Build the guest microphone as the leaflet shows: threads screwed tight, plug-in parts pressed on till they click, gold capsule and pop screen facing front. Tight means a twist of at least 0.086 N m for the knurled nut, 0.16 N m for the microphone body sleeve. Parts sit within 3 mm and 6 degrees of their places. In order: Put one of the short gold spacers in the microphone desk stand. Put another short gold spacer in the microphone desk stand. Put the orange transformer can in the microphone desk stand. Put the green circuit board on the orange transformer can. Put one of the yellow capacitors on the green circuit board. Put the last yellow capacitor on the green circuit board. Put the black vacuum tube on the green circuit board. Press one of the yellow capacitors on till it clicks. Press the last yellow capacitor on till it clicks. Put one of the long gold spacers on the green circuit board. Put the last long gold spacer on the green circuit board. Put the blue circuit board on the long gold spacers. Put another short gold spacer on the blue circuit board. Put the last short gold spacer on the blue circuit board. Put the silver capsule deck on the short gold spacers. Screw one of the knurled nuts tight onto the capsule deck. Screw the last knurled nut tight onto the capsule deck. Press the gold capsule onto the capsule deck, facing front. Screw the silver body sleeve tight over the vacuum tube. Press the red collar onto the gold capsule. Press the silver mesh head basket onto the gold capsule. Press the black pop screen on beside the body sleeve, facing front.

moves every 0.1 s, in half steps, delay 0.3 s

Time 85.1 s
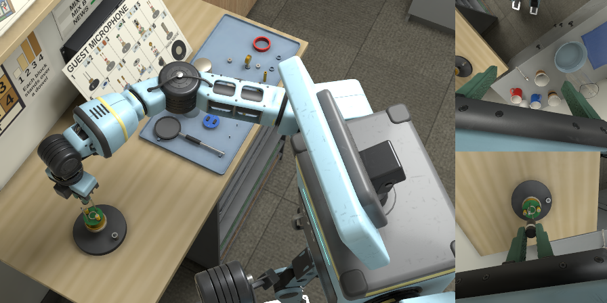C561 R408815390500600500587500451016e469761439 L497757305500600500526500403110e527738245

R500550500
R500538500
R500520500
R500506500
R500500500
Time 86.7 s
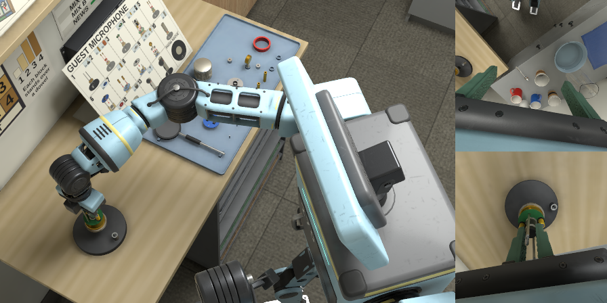C561 R409834390500600500587500451016e469769438 L497757305500600500526500403110e527738245

R499526502
R499514502
R499506502
R499502502
R499498502
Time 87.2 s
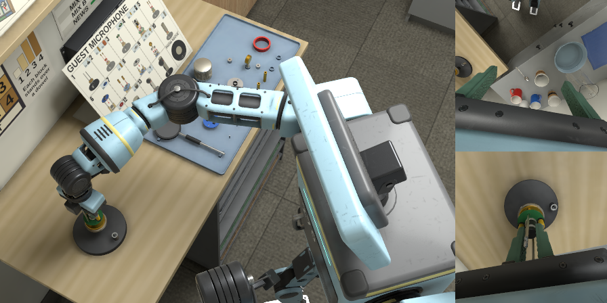C561 R409835390500600500587500451016e468770438 L497757304501600500526500403110e527738244

hold
hold
hold
hold
hold
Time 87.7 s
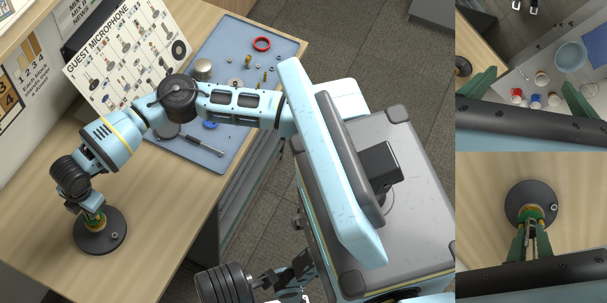C561 R408835390500600500587500451016e468770438 L497757305500600500526500403110e527738245

R500500500500500500513
hold
hold
hold
hold
hold
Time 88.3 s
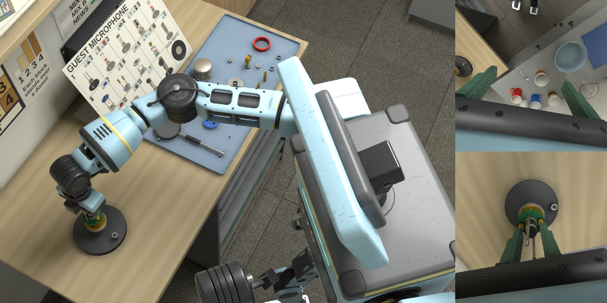C561 R408835390500600500587500451029e468770439 L497757305500600500526500403110e527738245

R502504501
R504506501
R502508501
R500510500
R500512500
R500520500
R500532500
R499542502
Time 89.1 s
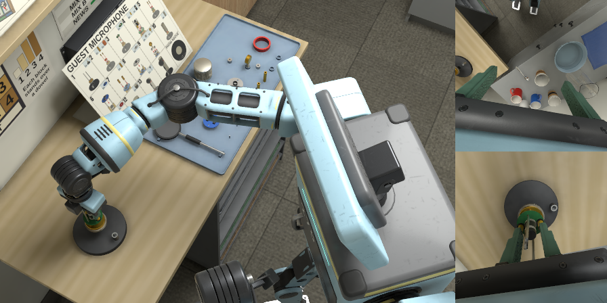C561 R409836390500600500587500451029e469770439 L497757305500600500526500403110e527738245

R501542503
R499540502
R499528502e499504497
R499514502e498496499
R500504500
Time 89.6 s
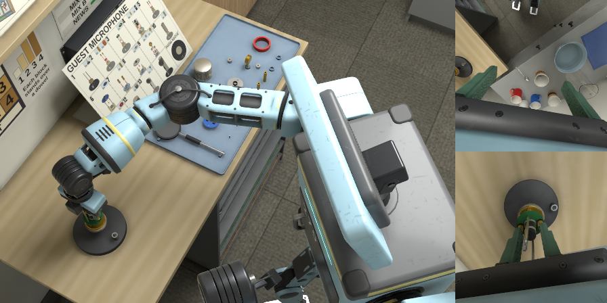C561 R409836390499600499587501451029e469771438 L497757304500600500526500403110e527738245

R500498500
R500496500
hold
hold
hold
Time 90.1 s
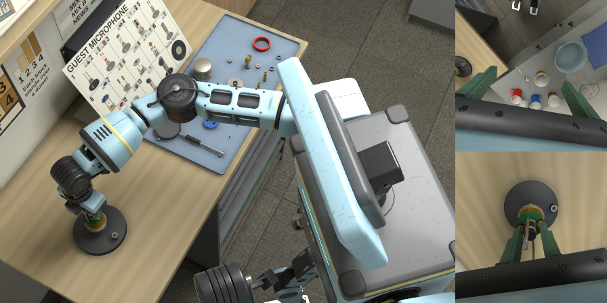C561 R409836390500600500587500451029e468769439 L496757305500600500526500403110e527738245

hold
hold
R500504500
hold
hold
hold
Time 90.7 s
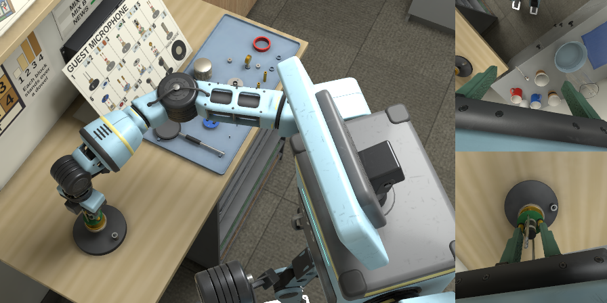C561 R409835390500600500587500451029e469769439 L497757305500600500526500403110e527738245

R500478500
R500454500
R500434500
R503428499
R501422498
R505428504
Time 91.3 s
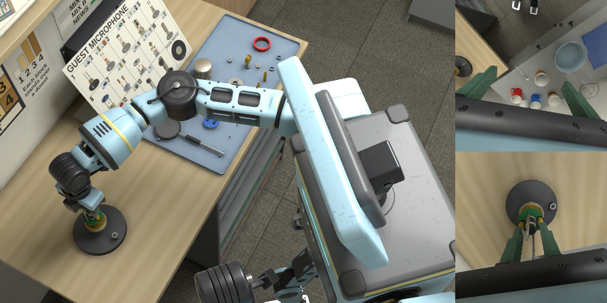C561 R409829390500600500587500451029e469765440 L497757305500600500526500403110e527738245

R532460533e515472551
R561490567
R581510590
R587516597
R591520598
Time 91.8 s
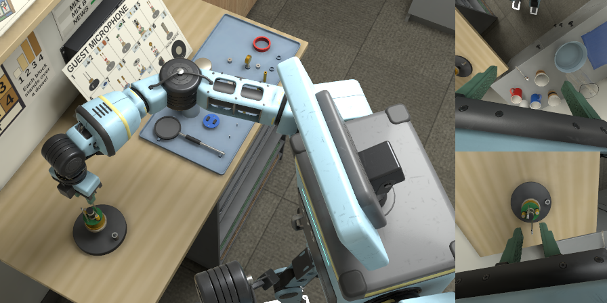C561 R413813395499600500587501451029e472758451 L496757304500600500526500403110e527738244

R590522593e576510604
R590522593e583510595
R589522595501500498496e591514590
R591526598
R589524597
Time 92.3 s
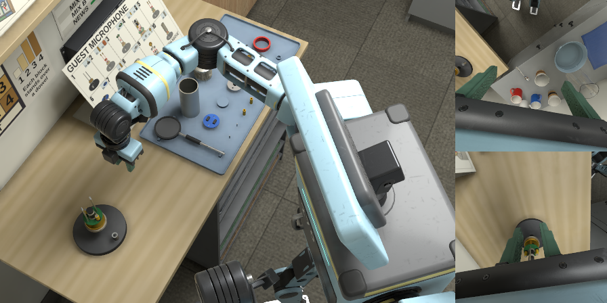C561 R436816420499600500587501451029e491761481 L497757305500600500526500403110e527738245

R589522595
R589524595
R589524595
R588524595499498497500
R588524593e632518521
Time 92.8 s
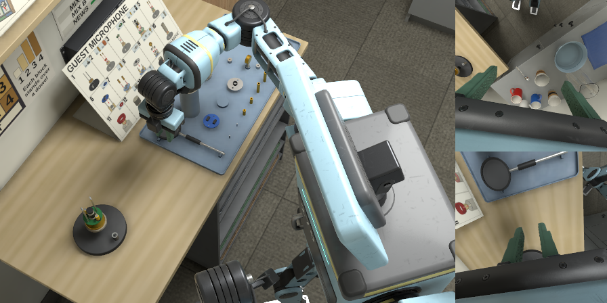C561 R460822447499600500587501451025e521767500 L497757305500600500526500403110e527738245

R588524593501500498500e630524507
R588526593
R590528593
R588526595e618506478
R588528593e605506472
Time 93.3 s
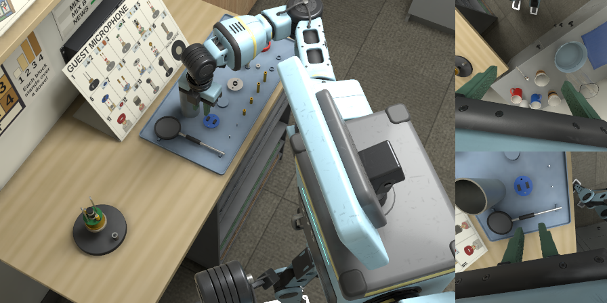C561 R483829473500600500587500452025e557772505 L497757305500600500526500403110e526738244

R586532592e594502469
R585536590e580500466
R577538583e564502470
R568538572e546504475
R549536551e528506484
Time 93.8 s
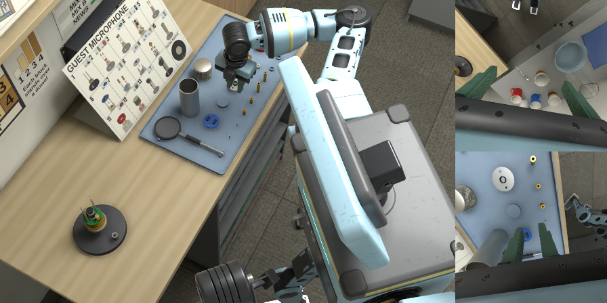C561 R506837499500600500587500451025e585773498 L497757305500600500526500403110e527738245

R528532530e513508492
R511520512
hold
R500500500
hold
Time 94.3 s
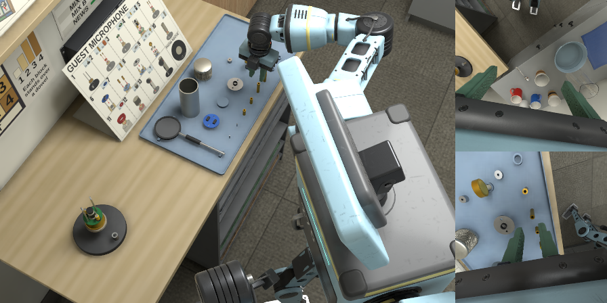C561 R519846513500600500587500451025e593774494 L497757305500600500526500403110e527738245

hold
hold
hold
R498498499
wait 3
R501520498
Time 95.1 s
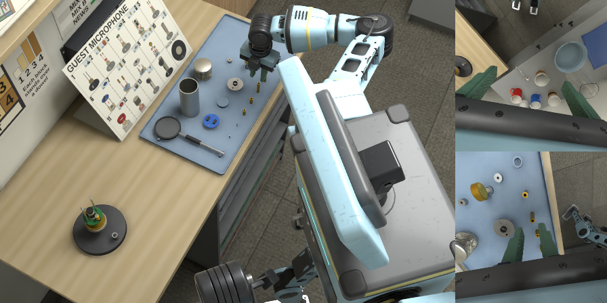C561 R519846514500600501587500451025e593774494 L497757305500600500526500403110e527738245

R501538496e490496505
R501546496e484486510
R503544499e485492508
R502534501e487498507
R500524500500500500500e489496507
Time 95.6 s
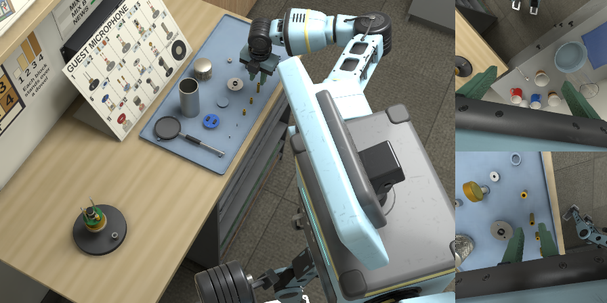C561 R519853513500600500587500451025e591773495 L497757305500600500526500403110e527738245

R500512500e492494506
hold
hold
R500500500500500500475
hold
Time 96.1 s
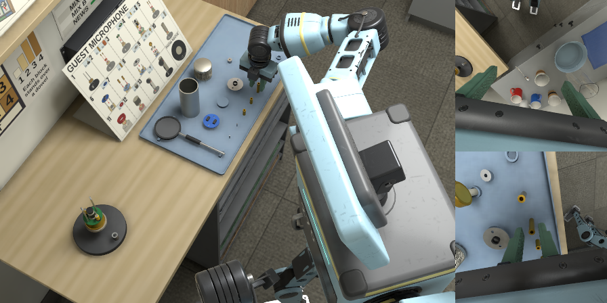C561 R520859513500600500587500451025e588772496 L497757305500600500526500403110e527738245

R500500500
hold
hold
hold
R500464500
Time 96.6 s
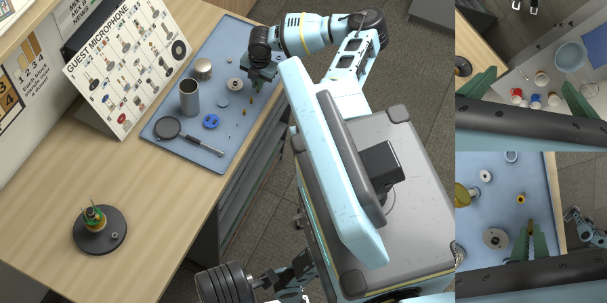C561 R520859513500600500587500451009e588772496 L497757305500600500526500403110e527738245

R495430496e515478492
R473426473e502482501
R450440446e477488512
R429448425e455492522
R420456416e439498527
R416460413e423502530
